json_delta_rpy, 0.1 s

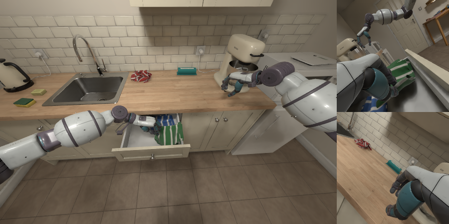R 752 -426 1045, 25 7 -97, 93 26 26, 36, tips 21 29 154, 30 86 155, 5 86 155. L 620 34 844, 0 -39 -92, 1 92 -39, 0, tips 21 -44 154, 31 -63 155, 6 -63 154. Base. Head -5 45. Camera 195 -7 1448, 70 -6 -71, -9 -100 0

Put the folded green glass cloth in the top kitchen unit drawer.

{"left": {"position": {"x": 0.0, "y": 2.6, "z": -1.5}, "rotation": {"roll": -0.2, "pitch": 0.1, "yaw": 0.0}}}
